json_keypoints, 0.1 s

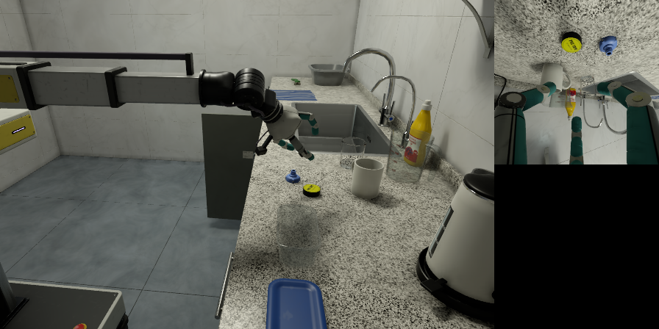R 970 136 986, 58 45 -68, -27 89 36, 72, tips 0 -44 147, 38 22 146, -38 22 147. Camera 900 -681 1305, -10 90 -43, 99 11 0
{"arm": {"points": [901.1, 81.4, 1067.6, 982.7, 94.7, 969.3, 957.6, 176.4, 1002.2], "thumb": [0.0, -43.9, 147.1], "index": [37.8, 22.0, 146.4], "middle": [-37.8, 21.8, 146.7]}}

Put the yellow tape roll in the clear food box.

{"arm": {"points": [901.1, 81.4, 1040.4, 982.7, 94.8, 942.2, 957.7, 176.3, 975.0], "thumb": [0.0, -44.4, 146.2], "index": [38.1, 21.6, 146.6], "middle": [-38.2, 21.9, 146.7]}}
